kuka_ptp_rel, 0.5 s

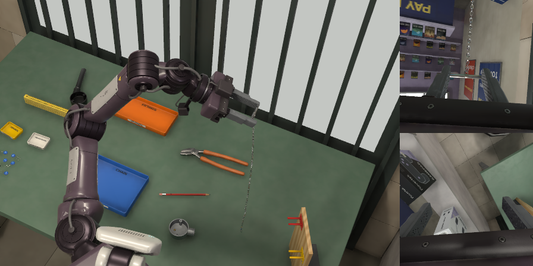R joints -25 132 29 111 -71 33 137, 443 -320 321, 0 0 -100, 0 100 0, 110. L joints 105 55 -46 95 -78 17 97, 540 158 663, 59 -69 -41, 76 65 0, 48. Torso joints 782. Camera -150 -435 1770, 40 45 -80, 77 -63 3

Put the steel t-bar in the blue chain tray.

R: PTP_REL {A1 -0.17, A2 0.04, A3 -0.04, A4 -0.18, A5 0.09, A6 -0.01, A7 -0.10}
L: PTP_REL {A1 -7.24, A2 25.13, A3 7.49, A4 5.34, A5 4.22, A6 17.21, A7 -6.04}
L: GRIP(37.8)
